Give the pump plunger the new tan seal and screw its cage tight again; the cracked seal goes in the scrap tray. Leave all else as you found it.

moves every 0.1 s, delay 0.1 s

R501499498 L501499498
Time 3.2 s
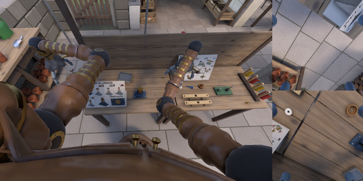C561 R592680391500600500401500515195t500390679i609500679m500609679r391500679e544646306 L350674388500600500599500485196t500610679i610500679m500390679r390500679e450603357

B500499496
B501497486
R502500499 B502495472
L504497500 B503493459
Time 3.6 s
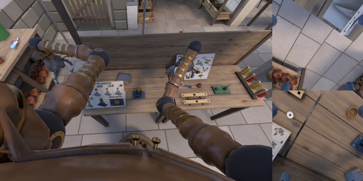C561 R593680392501600500401501515195t500390679i609500679m500609679r391500679e545646306 L351674388501600500599499485196t500610679i610500679m500390679r390500679e451603357

B503491448
B503489439
B504487433
B504487429
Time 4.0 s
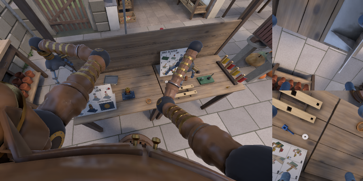C561 R593681391500600500401500515195t500390679i609500679m500609679r391500679e544646306 L351674388500600500599500485196t500610679i610500679m500390679r390500679e450603356

B504487428
B504487430
B503488435
B503490442
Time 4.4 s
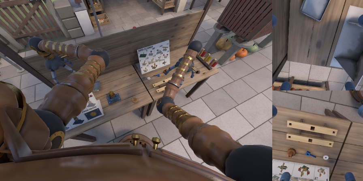C561 R592681391500600500401500515195t500390679i609500679m500609679r391500679e543646305 L350674388500600500599500485196t500610679i610500679m500390679r390500679e449603356

B503491451
B502493463
B501496477
hold
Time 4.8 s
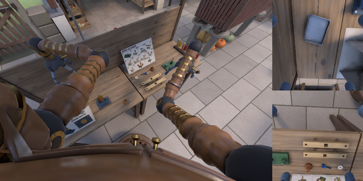C561 R591681391500600500401500515195t500390679i609500679m500609679r391500679e542646306 L350674388500600499599500485196t500610679i610500679m500390679r390500679e448603356

hold
hold
hold
hold
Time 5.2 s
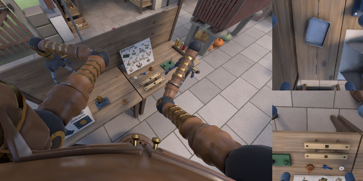C561 R592680392500600500401500515195t500390679i609500679m500609679r391500679e544646306 L350674388500600500599500485196t500610679i610500679m500390679r390500679e450603357

hold
hold
hold
hold
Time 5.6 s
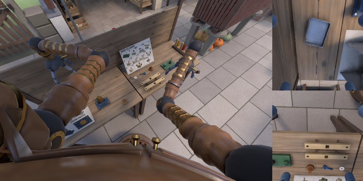C561 R592680391500600500401500515195t500390679i609500679m500609679r391500679e543646306 L350674388500600500599500485196t500610679i610500679m500390679r390500679e449603357

L505501496500509500500t500497500i497500500m500503500r503500500
L512504493500519500500t500492500i491500500m500509500r509500500
L522510488500525500500t500488500i488500500m500512500r512500500
L530514483500528500500t500490500i489500500m500511500r511500500e527522486
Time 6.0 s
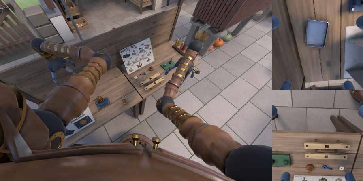C561 R592680391500600500401500515195t500390679i609500679m500609679r391500679e544646306 L355677386500600500592500461183t500601679i601500679m500399679r399500679e455608354

L536518480500529500500t500492500i489500500m500511500r511500500e533525482
L539520478500530500500t500495500i489500500m500511500r511500500e535528477
L540521477500530500500t500495500i489500500m500511500r511500500e535530473
L540521477500529499500t500494500i489500500m500511500r511500500e533529470
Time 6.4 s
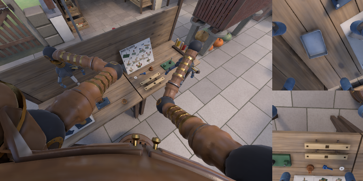C561 R592680392500600500401500515195t500390679i609500679m500609679r391500679e543646306 L371685377499600501565501424160t500592679i587500679m500413679r413500679e471621344

L540522477499529499500t500492500i489500500m500511500r511500500e531529467
L540522478499529499500t500492500i489500500m500512500r511500500e530529463
L540521478499529499500t500491500i488500500m500512500r512500500e528528461
L539521478499530499500t500491500i488500500m500512500r512500500e526526459
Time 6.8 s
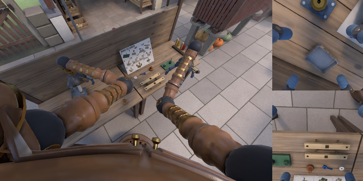C561 R592680392500600500401500515195t500390679i609500679m500609679r391500679e543646306 L389695368499600500524500403136t500582679i574500679m500427679r426500679e485634327

L537521480500530499500t500491500i488500500m500512500r512500500e522524458
L535521481500529499500t500491500i488500500m500512500r512500500e518523457
L531521482499529499500t500491500i488500500m500512500r512500500e512522458
L526520485499529499500t500489500i488500500m500512500r512500500e507520462
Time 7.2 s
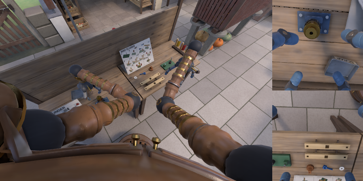C561 R592681392500600500401500515195t500390679i609500679m500609679r391500679e543646306 L404705360499600500478500402109t500570679i559500679m500441679r441500679e494645306

L517517490500526499500t500488500i487500500m500513500r513500500
L509512494500522499500t500488500i487500500m500513500r513500500
L504506497499513499500t500487500i487500500m500512500r513500500
Lt500487500i494500500m500506500r506500500
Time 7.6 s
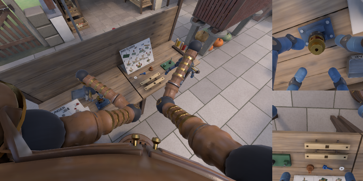C561 R592680392500600500401500515195t500390679i609500679m500609679r391500679e543646307 L410711358499600500448500415079t500555679i544500679m500456679r456500679e493652296

Lt500487500i495500500m500505500r505500500
Lt500497499i497500499m500503499r503500499
Lt500493497i487500495m500513495r513500495
Lt500497500i499500500m500501500r501500500
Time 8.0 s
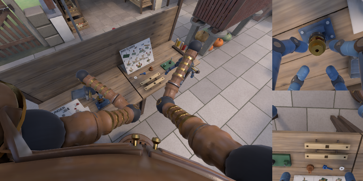C561 R592681392500600500401500515195t500390679i609500679m500609679r391500679e543646306 L410711357500600500448500415061t500544678i536500678m500464678r464500678e493652296

L500498498
Lt500498501
L501499498t500495499i494500498m500506498r506500498
Lt500498500i501500500m500499500r499500500
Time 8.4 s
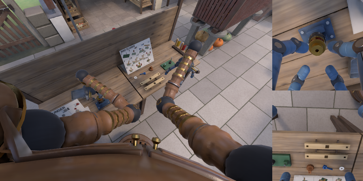C561 R592681392500600500401500515195t500390679i609500679m500609679r391500679e543646306 L410710357500600500448500414056t500539678i537500678m500463678r463500678e493652296

hold
hold
L500503500500515500500t500496501i496500501m500504501r504500501
L500508501500530500500t500495500i496500500m500504500r504500500e482517483
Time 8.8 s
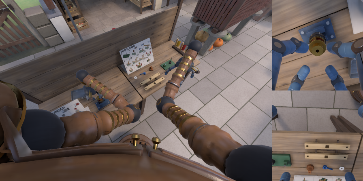C561 R592681392500600500401500515195t500390679i609500679m500609679r391500679e543646306 L410711357500600500441499420056t500538679i537500679m500463679r463500679e491653294

L499514501501534500500t500495500i495500500m500505500r505500500e478519480
L499518502501534499500t500496498i495500498m500505498r505500498e475519479
L499519501500534499500t500490496i486500494m500514494r514500494e473519478
L500517500500535500500t500498499i497500499m500503499r503500499e473517478
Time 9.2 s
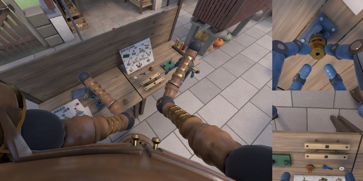C561 R592680392500600500401500515195t500390679i609500679m500609679r391500679e543646307 L410718359500600499408500461039t500530677i529500677m500471677r471500677e481662284

L500513499501535500500t500495498i492500497m500508497r508500497
L500509499501532499500t500504502i506500503m500493503r493500503
L500505498501519499500i506500503m500494503r494500503
Li507500503
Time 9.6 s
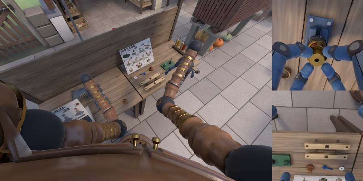C561 R592680392500600500401500515195t500390679i609500679m500609679r391500679e543646307 L410723359500600500400500504040t500530678i529500678m500471678r471500678e471668275

L501499499t500502501i503500501
hold
L501499499500500500500
hold
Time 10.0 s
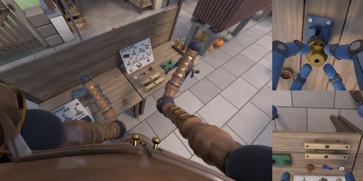C561 R592681392500600500401500515195t500390679i609500679m500609679r391500679e543646307 L410723359500600500400500504044t500532679i532500679m500469679r469500679e471668275

L500498498500499500500t500496500i495500500m500505500r505500500
L500497497500498500500
L501498497500497500500t500495500i495500500m500505500r505500500
L501499498500496500500t500496500i495500500m500505500r505500500
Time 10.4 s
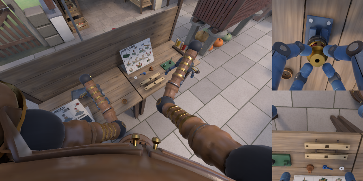C561 R592680392500600500401500515195t500390679i609500679m500609679r391500679e543646307 L410723358500600500400500502035t500528679i528500679m500473679r473500679e471667275

L501499498500496500500t500496500i495500500m500505500r505500500
L500499498500497500500t500495500i495500500m500505500r505500500
L500499499500495500500t500495500i495500500m500506500r501500500
L500500499500492500500t500499500i499500499m500502499r503500499
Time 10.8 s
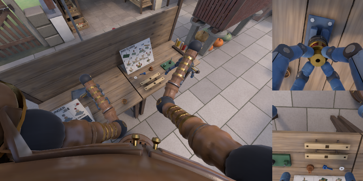C561 R592680392500600500401500515195t500390679i609500679m500609679r391500679e543646307 L410722358500600500400500495027t500524680i523500680m500477680r476500680e473667276

L500500498500482500500t500490494i484500491m500516491r517501491e517491514
L501500499500467500500t500480488i471500481m499530480r531501481
L501499499500456501500t500476485i466499477m498536475r536501475
L501498499500451501500t500475484i464499475m498538473r538501473e534475533
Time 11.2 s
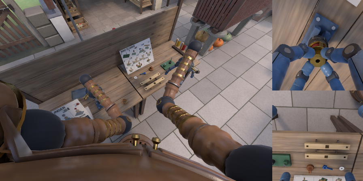C561 R592681392500600500401500515195t500390679i609500679m500609679r391500679e543646306 L410723358500600500413500451023t500522678i521501678m501479678r478499678e483661284

L500498499500448500500i464498475
L500498499500448500500m497537474
L500498498499448501500r537502474e526467537
L501498498499448501500
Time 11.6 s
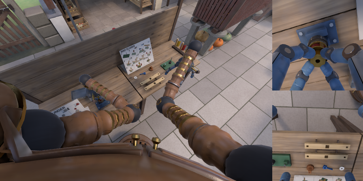C561 R592680392500600500401500515195t500390679i609500679m500609679r391500679e543646306 L410723358500600500474500404023t500521678i521501678m502479678r478499678e496648300

L501498499500448501500
L500498498500448500500e514465536
L500498498499448500500
L500498498499448500500
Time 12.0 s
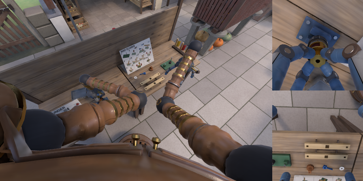C561 R592680392500600500401500515195t500390679i609500679m500609679r391500679e543646306 L410722358500600500551500414023t500521678i521501678m501479678r478499678e503632315

L501498498500448500500e504463533
L501498498500449500500i465497475m496537473
L501498498499449500500
L501498498499448500500
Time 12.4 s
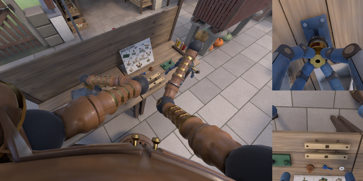C561 R592680392500600500401500515195t500390679i609500679m500609679r391500679e543646306 L410723358500600500597500476023t500521678i521500678m501479678r479499678e503617329

L501498498500448500500e493464529
L501498498500448500500
L501498498499448500500
L501498498500448500500
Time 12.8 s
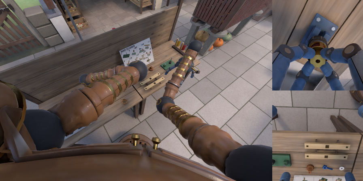C561 R592680392500600500401500515195t500390679i609500679m500609679r391500679e543646306 L410722358500600500585500553023t500521678i521500678m501479678r479499678e499602340

L501498498500449500500i465496475m495537473r537503473e484467523
L501498498500449500500
L501498499500448500500
L501498499500448500500
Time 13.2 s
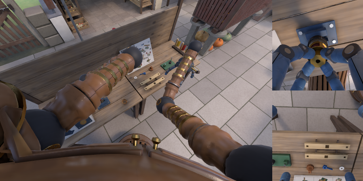C561 R592681392500600500401500515195t500390679i609500679m500609679r391500679e543646306 L410723358500600500521500598023t500521678i521500677m501479678r478500678e492589350

L502498499500454500500e485479513
L502498499500464500500e496496503
L501498499500477500500e505507496
L501498499500491500500
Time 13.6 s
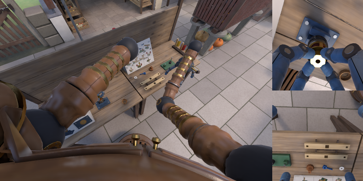C561 R592680392500600500401500515195t500390679i609500679m500609679r391500679e544646306 L410722358500600500466500594023t500521678i521500677m500479678r478500678e490585352

hold
hold
hold
L501498499500502500500t500487493i481498490m497520489r521501489e504504497
L501498499500503500500t500501500i499500500m500501500r501500500e508511493
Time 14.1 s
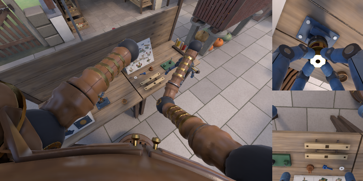C561 R592680392500600500401500515195t500390679i609500679m500609679r391500679e543646306 L410722358500600500465500594023t500521678i521500677m500479678r478500678e490586351

L501498499500506500500i501500500m500499500r499500500e510514491
L501499499500511500500t500501499i501500499m500499499r499500499e510516490
L501500499500526500500t500501499i501500499m500499499r499500499
L501499499501542500500t500502499i502500499m500498499r498499499
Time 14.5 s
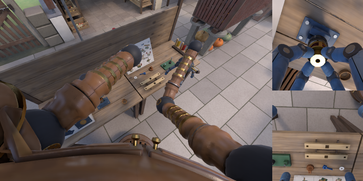C561 R592680392500600500401500515195t500390679i609500679m500609679r391500679e543646306 L410722358500600499480501598028t500524678i524499678m500476679r476500679e495594346

L501499498501549500500t500505501i504501500m500495500r495499500
L500500498500550500500t500506501i505502500m500494500r495500500
L500500499500551500500t500503501
L499500499501551499500m500499500
